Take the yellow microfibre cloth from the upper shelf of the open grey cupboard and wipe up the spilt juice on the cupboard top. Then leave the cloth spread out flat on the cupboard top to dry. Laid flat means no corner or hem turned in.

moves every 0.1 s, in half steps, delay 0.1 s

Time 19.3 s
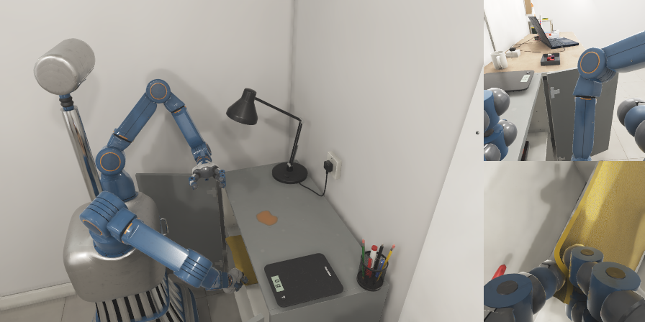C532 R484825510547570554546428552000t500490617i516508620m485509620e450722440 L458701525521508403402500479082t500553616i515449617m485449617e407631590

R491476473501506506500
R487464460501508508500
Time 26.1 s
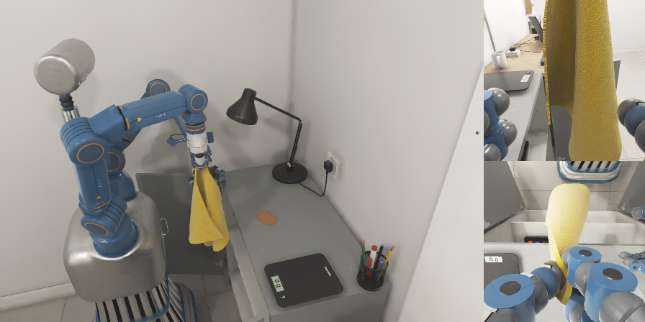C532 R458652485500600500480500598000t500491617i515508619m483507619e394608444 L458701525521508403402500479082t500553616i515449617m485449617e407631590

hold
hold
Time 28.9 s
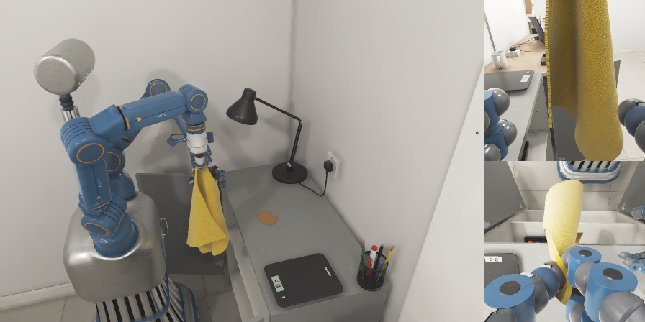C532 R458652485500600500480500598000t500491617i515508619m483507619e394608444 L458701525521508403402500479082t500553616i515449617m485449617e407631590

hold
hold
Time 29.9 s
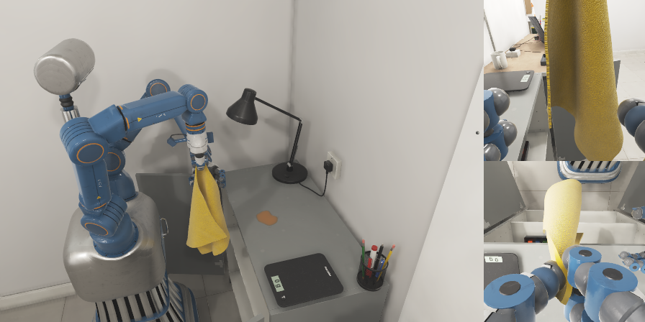C532 R458652485500600500480500598000t500491617i515508619m483507619e394608444 L458701525521508403402500479082t500553616i515449617m485449617e407631590

hold
hold
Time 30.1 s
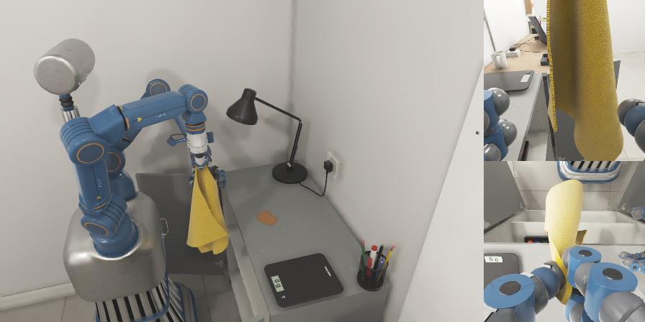C532 R458652485500600500480500598000t500491617i515508619m483507619e394608444 L458701525521508403402500479082t500553616i515449617m485449617e407631590

hold
hold
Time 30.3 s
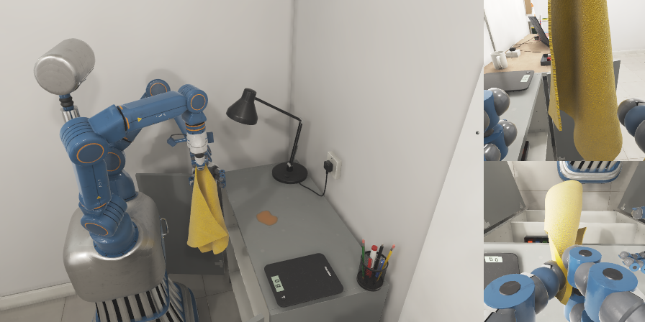C532 R458652485500600500480500598000t500491617i515508619m483507619e394608444 L458701525521508403402500479082t500553616i515449617m485449617e407631590

hold
hold
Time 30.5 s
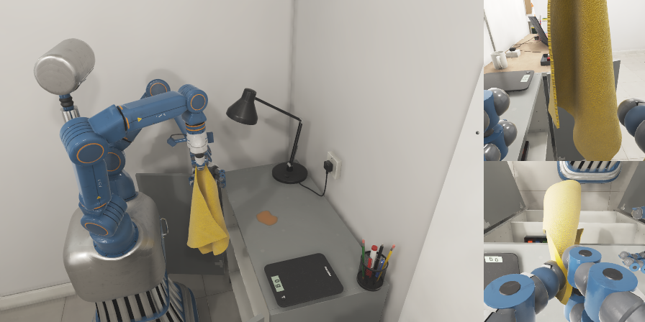C532 R458652485500600500480500598000t500491617i515508619m483507619e394608444 L458701525521508403402500479082t500553616i515449617m485449617e407631590

hold
hold
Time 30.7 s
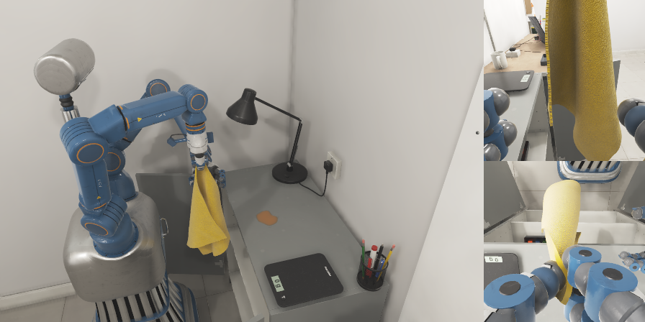C532 R458652485500600500480500598000t500491617i515508619m483507619e394608444 L458701525521508403402500479082t500553616i515449617m485449617e407631590

hold
hold
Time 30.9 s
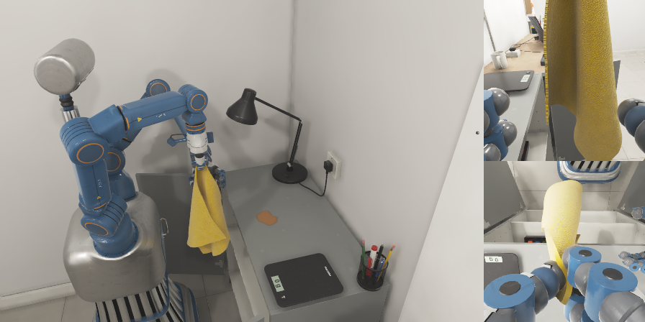C532 R458652485500600500480500598000t500491617i515508619m483507619e394608444 L458701525521508403402500479082t500553616i515449617m485449617e407631590

hold
hold
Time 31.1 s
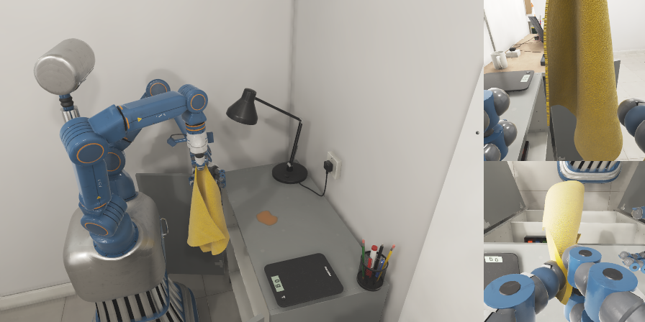C532 R458652485500600500480500598000t500491617i515508619m483507619e394608444 L458701525521508403402500479082t500553616i515449617m485449617e407631590

hold
hold
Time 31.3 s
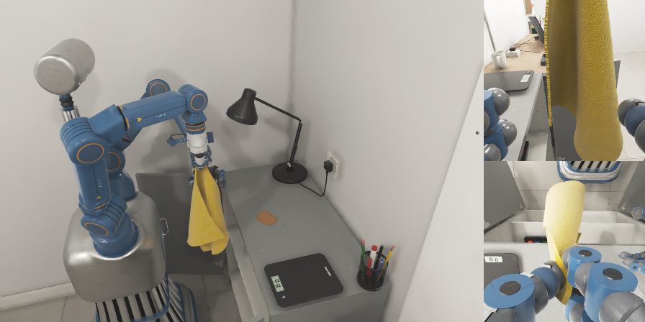C532 R458652485500600500480500598000t500491617i515508619m483507619e394608444 L458701525521508403402500479082t500553616i515449617m485449617e407631590

hold
hold
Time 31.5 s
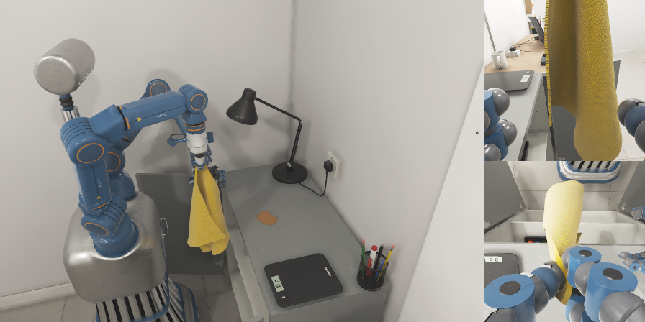C532 R458652485500600500480500598000t500491617i515508619m483507619e394608444 L458701525521508403402500479082t500553616i515449617m485449617e407631590

hold
hold
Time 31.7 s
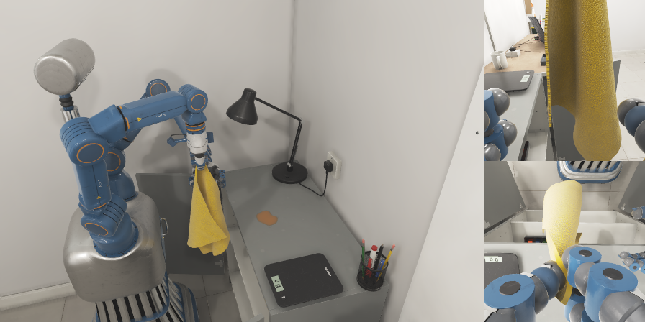C532 R458652485500600500480500598000t500491617i515508619m483507619e394608444 L458701525521508403402500479082t500553616i515449617m485449617e407631590

hold
hold
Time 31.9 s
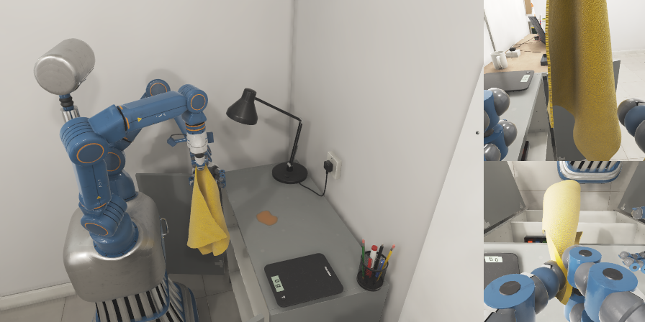C532 R458652485500600500480500598000t500491617i515508619m483507619e394608444 L458701525521508403402500479082t500553616i515449617m485449617e407631590

hold
hold
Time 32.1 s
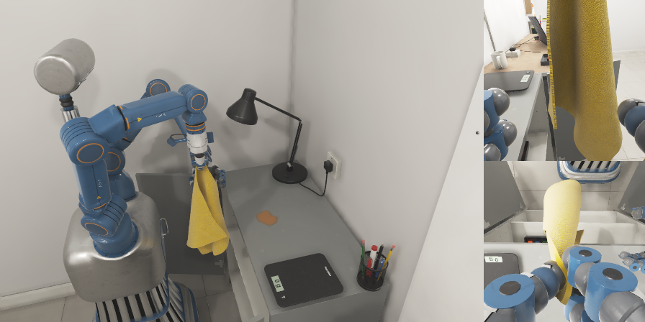C532 R458652485500600500480500598000t500491617i515508619m483507619e394608444 L458701525521508403402500479082t500553616i515449617m485449617e407631590

hold
hold
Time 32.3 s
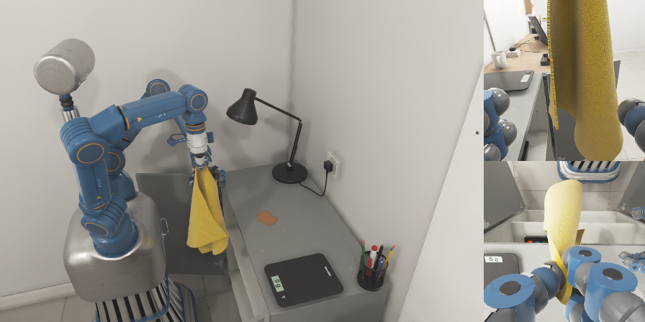C532 R458652485500600500480500598000t500491617i515508619m483507619e394608444 L458701525521508403402500479082t500553616i515449617m485449617e407631590

hold
hold
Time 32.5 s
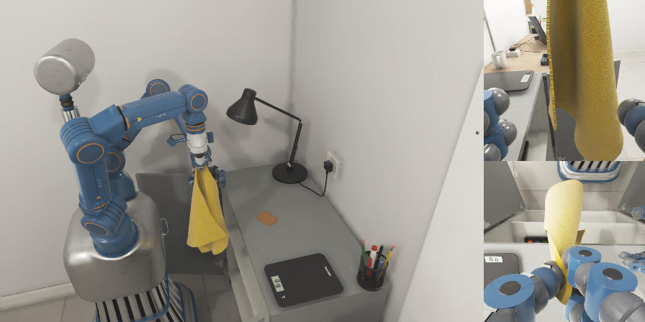C532 R458652485500600500480500598000t500491617i515508619m483507619e394608444 L458701525521508403402500479082t500553616i515449617m485449617e407631590

hold
hold
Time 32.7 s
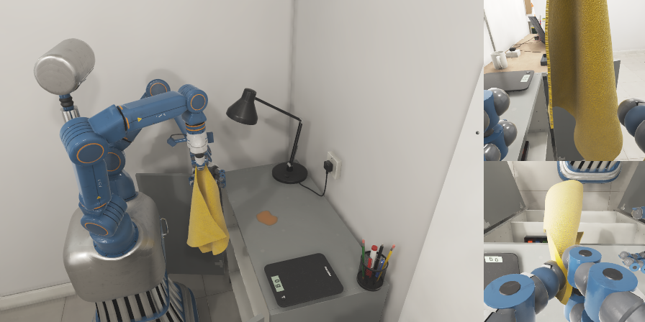C532 R458652485500600500480500598000t500491617i515508619m483507619e394608444 L458701525521508403402500479082t500553616i515449617m485449617e407631590

hold
hold
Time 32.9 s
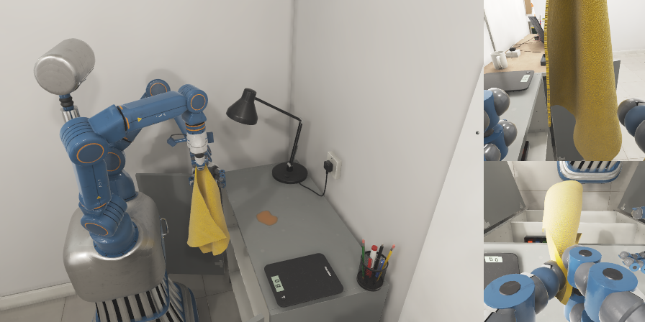C532 R458652485500600500480500598000t500491617i515508619m483507619e394608444 L458701525521508403402500479082t500553616i515449617m485449617e407631590

hold
hold
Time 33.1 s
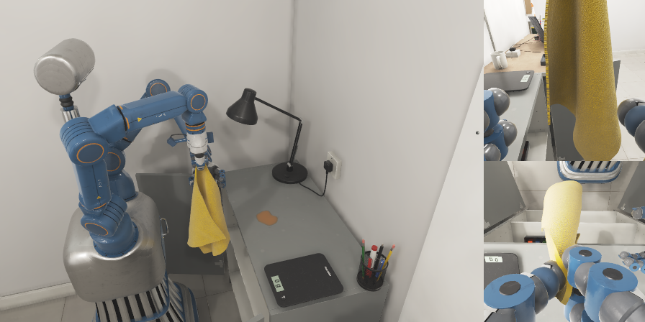C532 R458652485500600500480500598000t500491617i515508619m483507619e394608444 L458701525521508403402500479082t500553616i515449617m485449617e407631590

hold
hold
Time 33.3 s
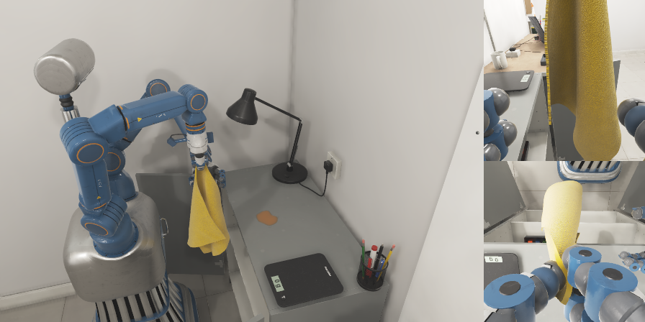C532 R458652485500600500480500598000t500491617i515508619m483507619e394608444 L458701525521508403402500479082t500553616i515449617m485449617e407631590

L504514490500494500500t500496500i500505500m500505500
L512532477500488500500
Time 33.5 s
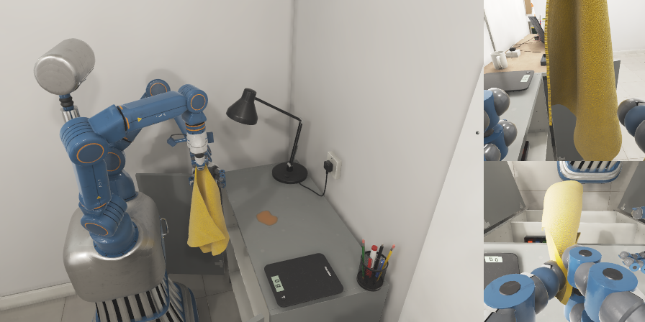C532 R458652485500600500480500598000t500491617i515508619m483507619e394608444 L458702524523508403403500477081t500553616i515449617m485449617e408632590

L518546466500484500500t500496500i500505500m500505500
L522554460500482500500t500495500i500505500m500505500
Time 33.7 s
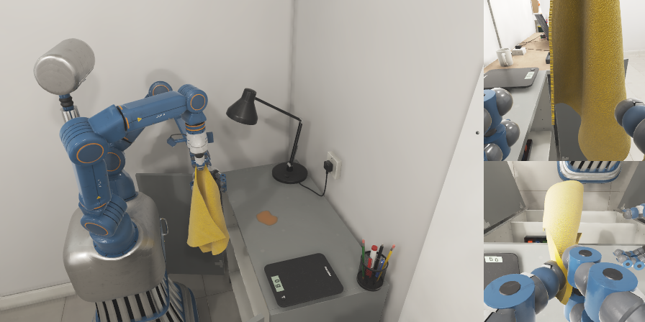C532 R458652485500600500480500598000t500491617i515508619m483507619e394608444 L460707520528508404404500472075t500550616i515453617m485453617e412635589

L523558458500480500500i500505500m500505500
L522558456500478500500t500495500i500505500m500505500
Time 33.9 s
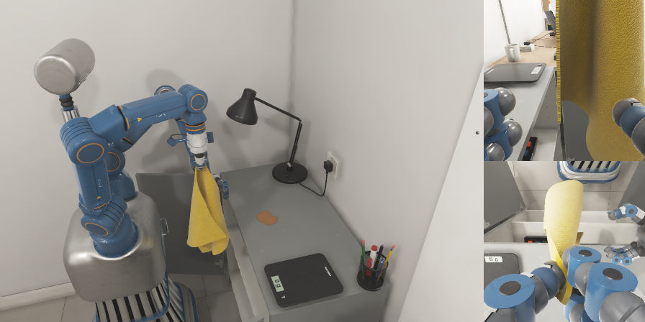C532 R458652485500600500480500598000t500491617i515508619m483507619e393608444 L463714516535508407406500465070t500548616i515455617m485455617e417640589

L524550455500480500500t500495500i500505500m500505500
L524540455502486499500t500495500i500505500m500505500
